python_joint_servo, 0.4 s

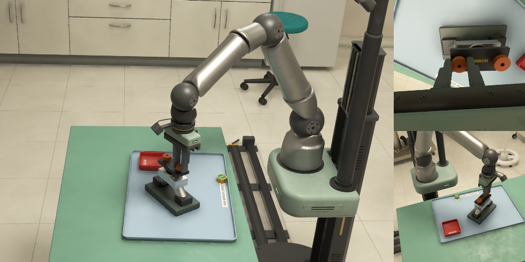R joints -9 25 29 94 -13 64 -173, 487 264 143, 0 0 -100, 56 -83 0, 25. Torso joints 368. Camera 662 1833 1106, -12 -87 -47, -99 10 6
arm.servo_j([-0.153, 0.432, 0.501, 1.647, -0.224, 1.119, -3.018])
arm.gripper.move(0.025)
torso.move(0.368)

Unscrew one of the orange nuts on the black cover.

arm.servo_j([-0.154, 0.431, 0.500, 1.645, -0.223, 1.121, -3.015])
arm.gripper.move(0.035)
